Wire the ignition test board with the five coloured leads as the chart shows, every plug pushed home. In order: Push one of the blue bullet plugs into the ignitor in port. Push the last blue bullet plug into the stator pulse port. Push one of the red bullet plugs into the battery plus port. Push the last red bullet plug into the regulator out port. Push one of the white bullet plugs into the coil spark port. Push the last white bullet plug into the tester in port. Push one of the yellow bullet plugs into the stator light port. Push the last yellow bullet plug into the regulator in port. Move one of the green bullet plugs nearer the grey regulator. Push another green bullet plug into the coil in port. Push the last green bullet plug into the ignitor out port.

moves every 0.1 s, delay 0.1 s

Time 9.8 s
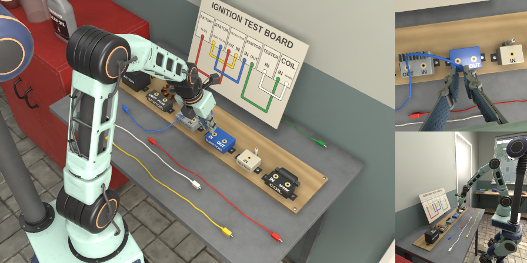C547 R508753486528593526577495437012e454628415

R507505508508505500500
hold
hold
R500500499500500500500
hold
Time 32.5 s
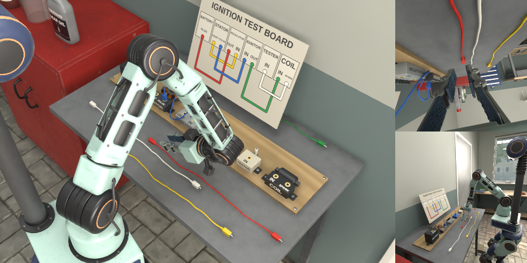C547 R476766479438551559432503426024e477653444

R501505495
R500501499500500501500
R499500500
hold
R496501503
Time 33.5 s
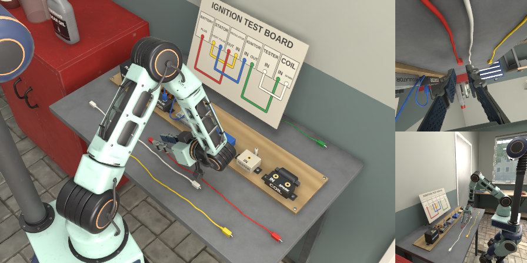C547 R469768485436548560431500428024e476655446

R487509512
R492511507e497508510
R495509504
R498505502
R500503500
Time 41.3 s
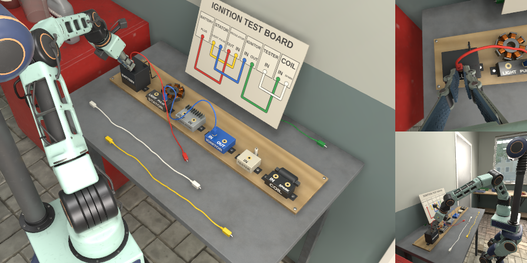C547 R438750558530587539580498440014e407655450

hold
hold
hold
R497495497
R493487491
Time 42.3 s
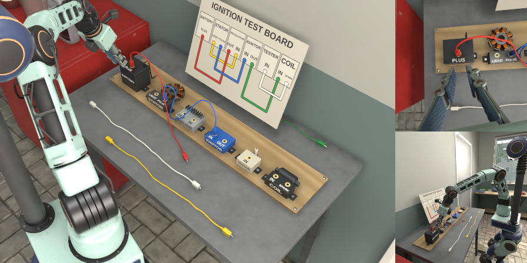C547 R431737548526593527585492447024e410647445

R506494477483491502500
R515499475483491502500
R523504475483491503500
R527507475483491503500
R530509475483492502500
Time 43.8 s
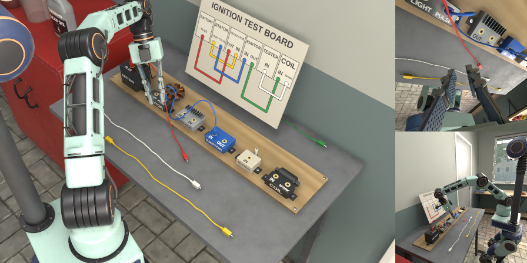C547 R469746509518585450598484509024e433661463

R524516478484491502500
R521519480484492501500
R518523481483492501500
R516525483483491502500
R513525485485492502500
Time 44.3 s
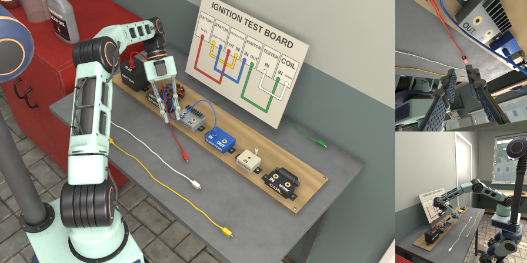C547 R480757498524567430596495528024e438675471

R509522489488493501500
R506516493492495501500
hold
hold
hold
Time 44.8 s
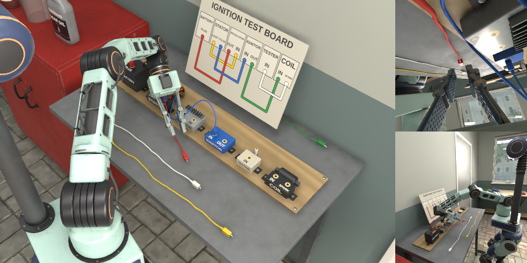C547 R483764494528558424594501535024e438683474

hold
R503503492
R506507483
R509509476
R511511473e496487495
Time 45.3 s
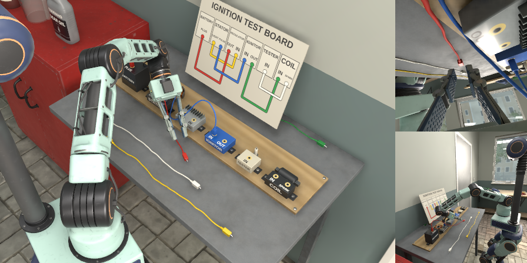C547 R485767488528558424594500535024e438679472

R510512475e497491496
R506513482
R505513488
R503510492
R501507496
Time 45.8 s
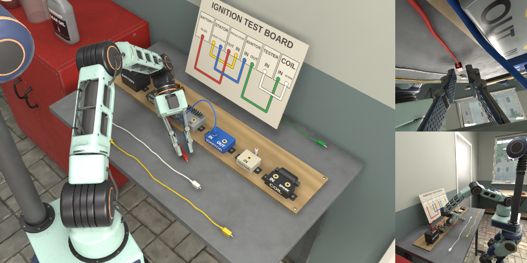C547 R489773479528559424594500535024e438676471

R500504499
hold
hold
R500500500500500500476
hold
hold
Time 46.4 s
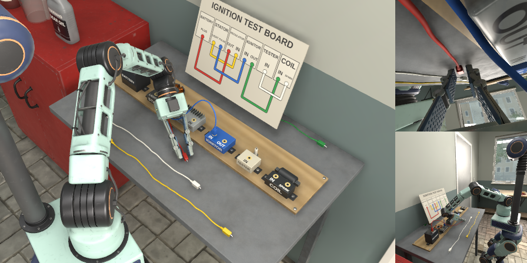C547 R489774478528559424594500535021e438677472

hold
hold
hold
hold
hold
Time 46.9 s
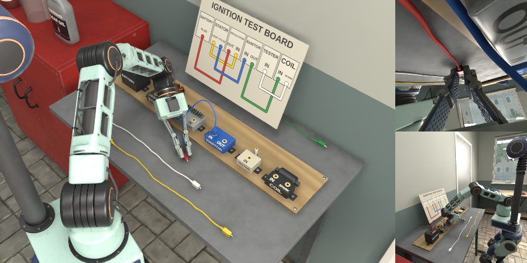C547 R489774478528558424594500535012e438677472

R500491500502501500500
R500482501504502499500
R499478503509505498500
R498479505513507498500
R497480506516508498500
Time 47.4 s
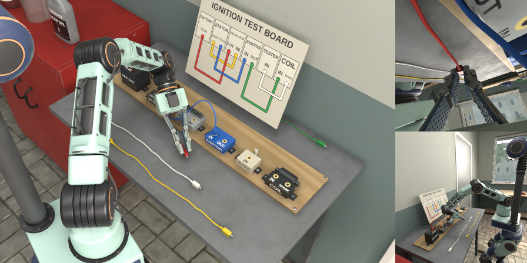C547 R489768479527563427595496532012e438670468

R496482506516508498500
R495484507516508498500
R495485509516509498500
R495486510516509498500
R495487512516508498500
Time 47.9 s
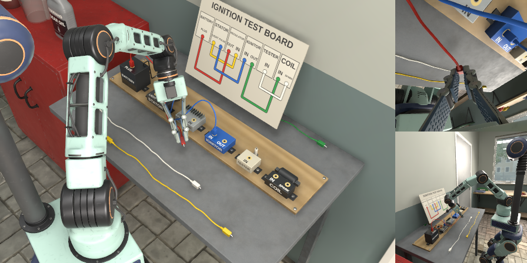C547 R486759482520582446598485514012e437653456

R494489512516508498500
R493490513516508498500
R492492514516508498500
R492493515517508497500
R493493515517508497500
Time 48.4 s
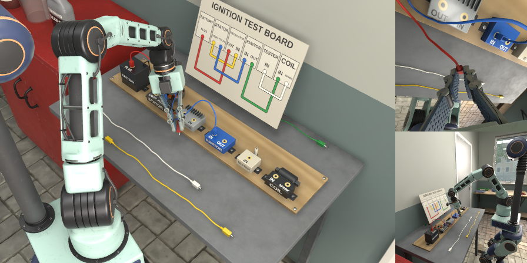C547 R483753489518594469598480493012e436642445

R494494513516508498500
R495495514516508498500
R496496514516508498500
R497498513516508498500e493491484
R499499513516508498500e493492486
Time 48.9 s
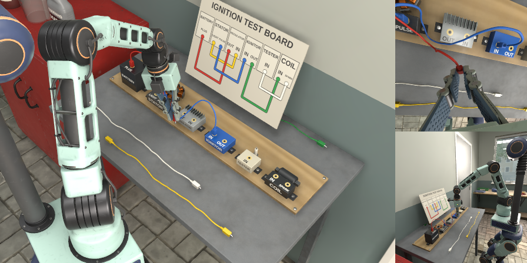C547 R480751497520598496594480472012e433635433

R500500514516508497500e495493487
R502501513516508497500
R503504513516508498500
R504505513517509498500
R506506513517508497500
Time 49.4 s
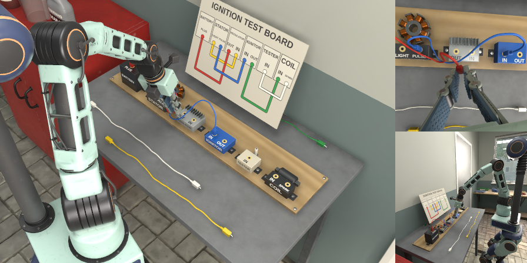C547 R480751504526594522587487453012e431632427

R506507513517508497500
R508507513516507497500
R508507511513507498500
R505505506508504499500
hold
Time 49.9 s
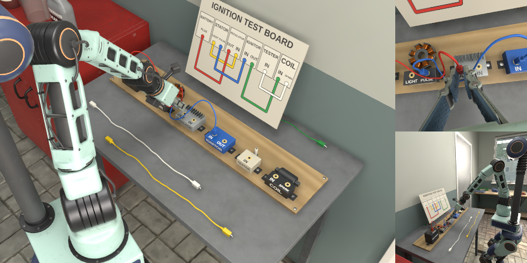C547 R484756511536582544578499438012e426634431

hold
hold
R500505501500500499500
R501509501
R502511501501500499500
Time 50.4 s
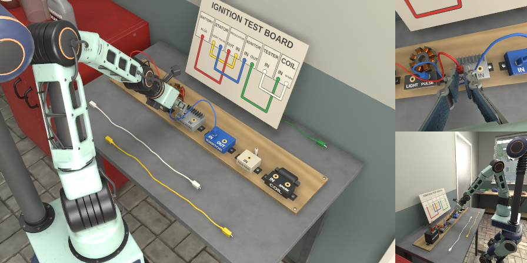C547 R485757512537581545578499437012e426635432

R502510501
R502509501
R502507502
R502505502
R501503502
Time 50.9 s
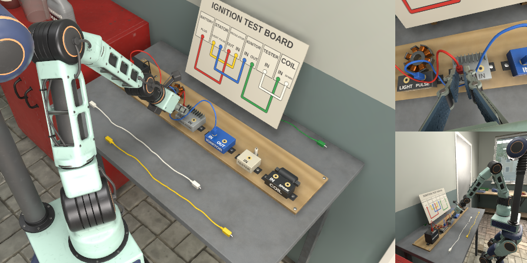C547 R486762512537581546578500437012e427637436

R500504501
R500507499
R500510499
R500512499
R500514499
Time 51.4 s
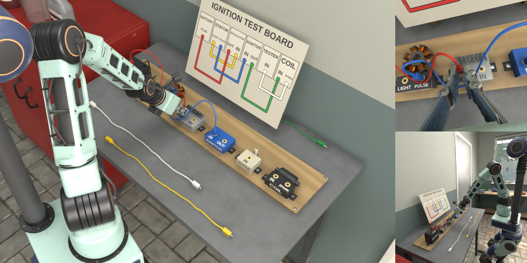C547 R486763513538580547578500438012e427638438

R500515499
R500512499
R500511499
R500507499
R500503499
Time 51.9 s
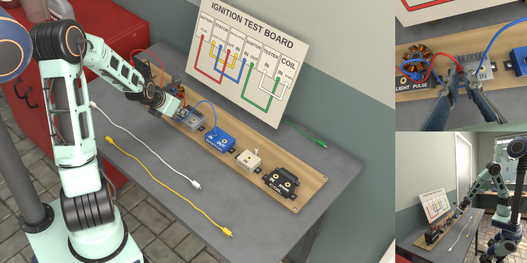C547 R486764513538579548578500437012e427638439

R500501499
R500499500
hold
hold
R500499499500500499512
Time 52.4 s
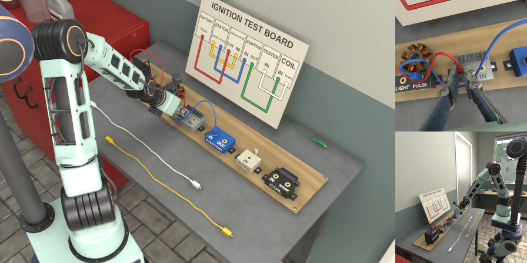C547 R486764513537581546578500437012e428638438

hold
hold
hold
R500499499
R495493494
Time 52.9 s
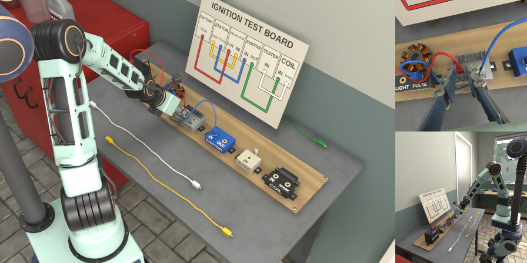C547 R486764513538580546578499438024e426638438

R490486488
R488482486496498500500
R490484487491496500500
R491485489487493499500
R491485490485491499500
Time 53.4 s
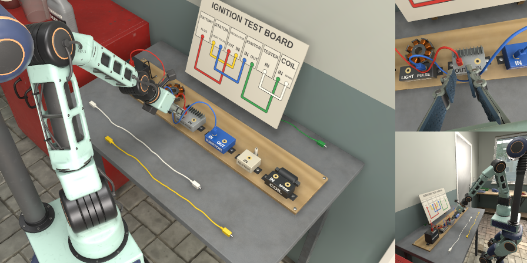C547 R481757507536583542580496440024e423634429

R492488491484491499500
R495490491484492499500
R496492490484492499500
R498492488484491499500
R499495487484491499500
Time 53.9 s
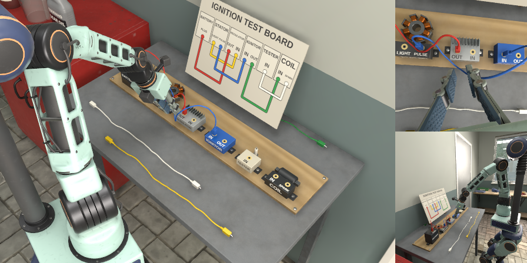C547 R477750501532593520589478460024e424631425

R500496486483491499500
R501498485483491498500
R503500484484492498500
R504502482484492499500
R505503482484491499500
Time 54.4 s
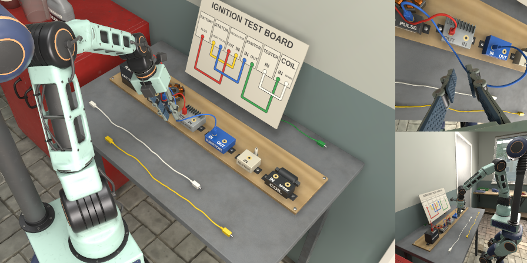C547 R478749494533595499593468482024e425633429

R506503482484491499500
R505503482484491499500
R505503483484491499500
R505504483483491499500
R505505484483491498500
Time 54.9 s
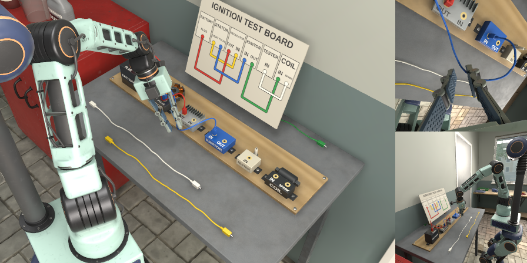C547 R481750483536590475593465511024e424637437

R504506484484492498500e492513517
R504507484484492499500e491514517
R503508486484491499500
R503509486484491499500
R502510486484491499500
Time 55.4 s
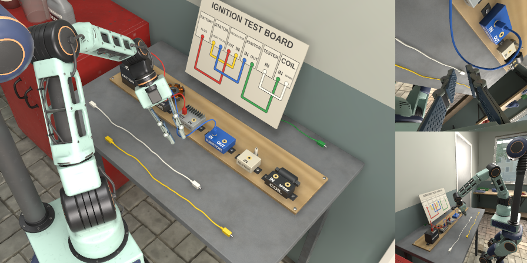C547 R483754475544578456589471536024e421645446

R502510487484491498500
R501511487484491498500
R501513488484491499500
R501513488484491499500
R500514489484491499500
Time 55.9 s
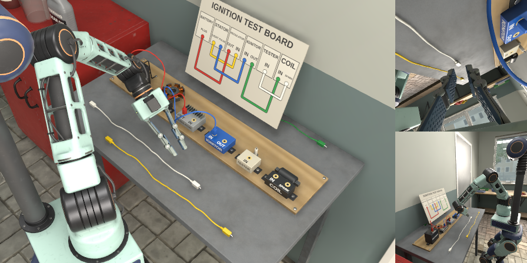C547 R484760468554562443580483557024e416655455

R499515489484491499500
R499516490485492499500
R499514491487493499500
R499508495492495499500
hold
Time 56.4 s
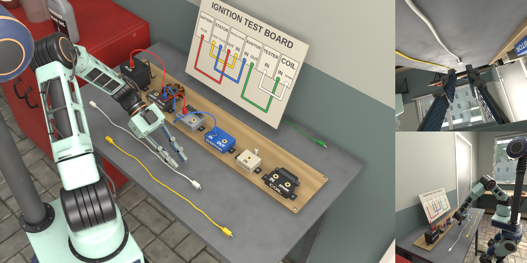C547 R483767462564544437570500571024e412666462

R500500500
hold
R501500498
R509502491
R518503483
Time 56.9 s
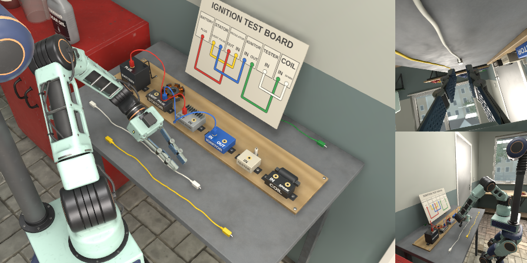C547 R484767462565544437570500572024e412666461

R523506478e504499501
R524509477500499500500
R518512481
R511512489
R505508496
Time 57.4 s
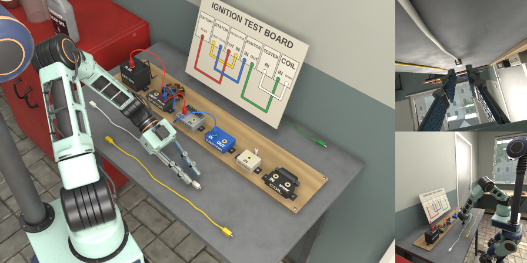C547 R494771451565543438569500572024e414667463

R501505499
hold
hold
R500500500500500500476
hold
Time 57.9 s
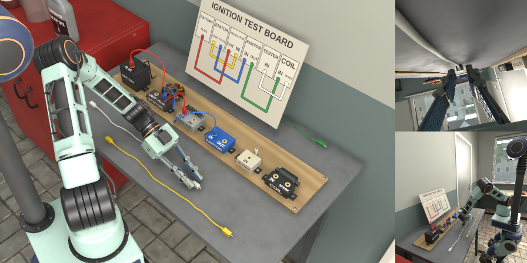C547 R495774450565543438569500572024e415668464

hold
hold
hold
hold
hold
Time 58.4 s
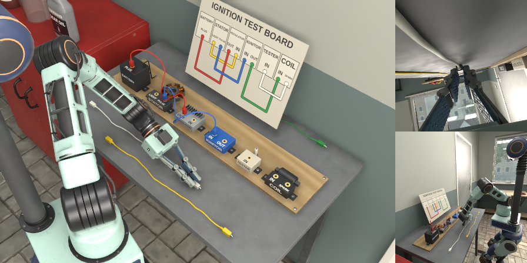C547 R495774450565543438569500572012e415669464

hold
R502489500502501500500
R505478498505503500500
R511473495510507501500
R517474492513510500500
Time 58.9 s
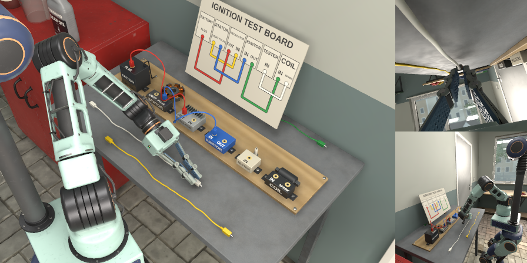C547 R496769450564546438570498571012e416664461

R520477490515512500500
R520481487514512499500
R522484485514511499500
R523487482515511499500e517478479
R525489480515511499500e518478477
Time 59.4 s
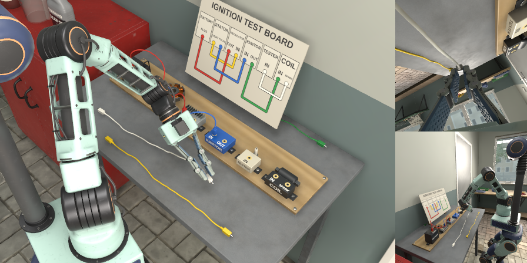C547 R506758444552562440583481552012e427647450

R525491478515511499500e520480477
R525492477515511500500e520481477
R525493478515511500500e520483476
R524493478515511499500e520485474
R525493477515512499500e519485473
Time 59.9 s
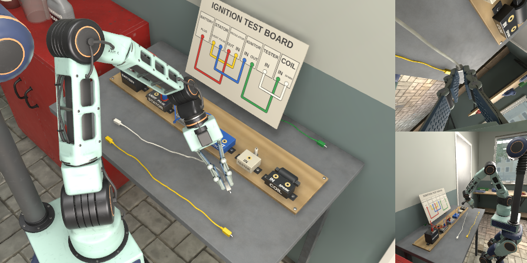C547 R521753431539579452592468523012e440635434

R526493477515511499500e519487474
R528493478515511499500e519489475
R527493480515511499500
R525494484515511500500
R523495489514511500500
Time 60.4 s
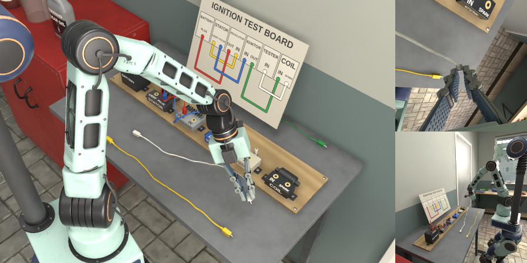C547 R534750420532590469593465493012e450629420

R522496494515511499500
R519497499515511499500
R517497503515511499500
R515498507515511499500
R514499512515511499500
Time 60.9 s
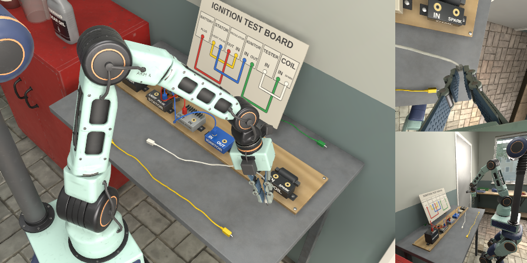C547 R545748419528595488588470464012e457628414

R514501518516511500500
R515502522516511500500
R516504523515510499500
R516506522515511499500
R518509520516511499500
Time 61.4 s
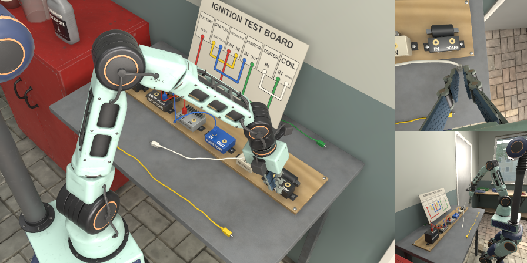C547 R552749428528596507579481442012e463630413

R518511518516511500500
R517512516514510499500e520507498
R514511514512508499500e517507499
R507507508507504499500e510504498
Re504501497
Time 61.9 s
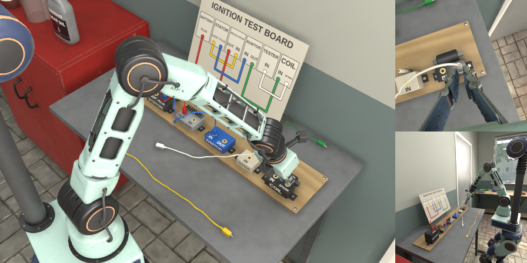C547 R562755438533591527565499424012e474634412

hold
R500500500500500500500
hold
R500500500
hold
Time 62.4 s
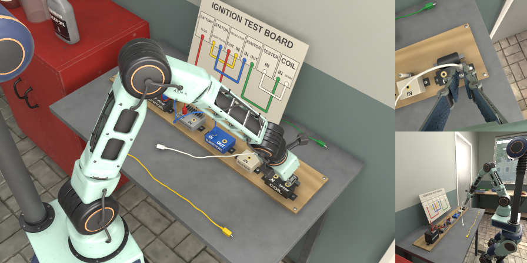C547 R562755438533590528565499424012e474633412

hold
hold
hold
hold
hold
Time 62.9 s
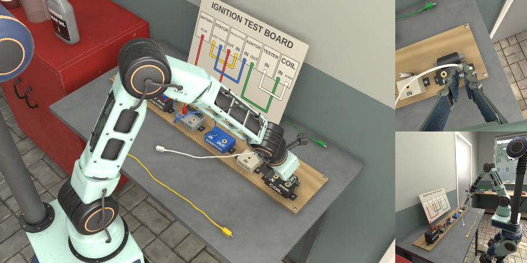C547 R562755438533590528565499424012e474633412

R499507502501500501500
R498513504
R499512503
R500508502
R501504501
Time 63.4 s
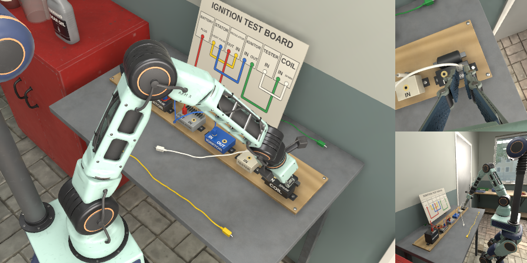C547 R562759439532590528565501424012e476635412

R502504501
R501505501
R500507500
R499509500
R499512499
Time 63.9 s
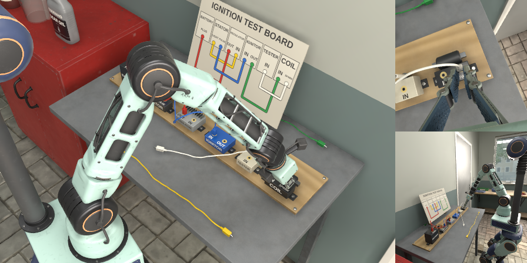C547 R562761439533590529565500424012e478636412

R500514499
R500515500
hold
hold
R500507500
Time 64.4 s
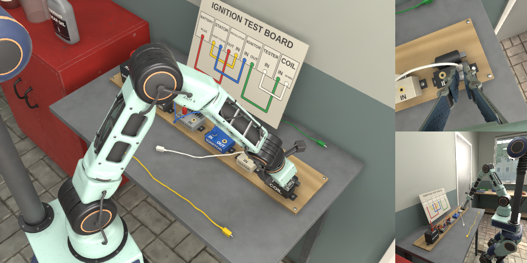C547 R562763440534589530565501424012e480636411

R500503500
R500500500
R500499500
hold
hold
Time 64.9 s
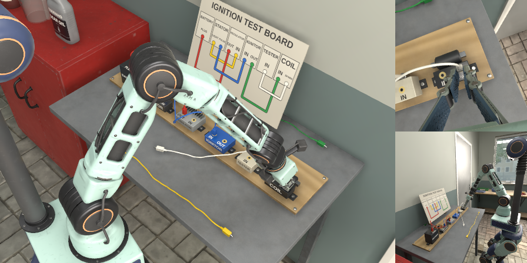C547 R562763440532590529565501424012e479636412

R500499500500500500512
hold
hold
hold
R496494497
